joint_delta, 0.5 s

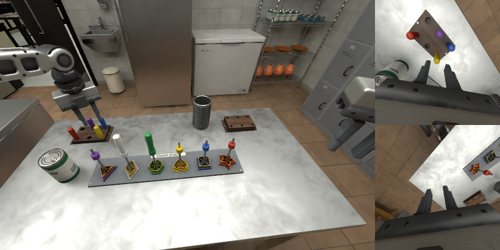R joints 101 74 -78 128 -73 106 79, 317 -286 230, 0 0 -100, 39 92 0, 28. L joints 103 54 -114 78 101 -79 64, 509 363 106, 1 -1 -100, 67 -74 1, 35. Torso joints 258. Base. Head 3 43. Camera 123 4 454, 73 4 -68, 5 -100 0

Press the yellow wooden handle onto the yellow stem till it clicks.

R499500499500499499500500 L461489473495490560506500 B500500500
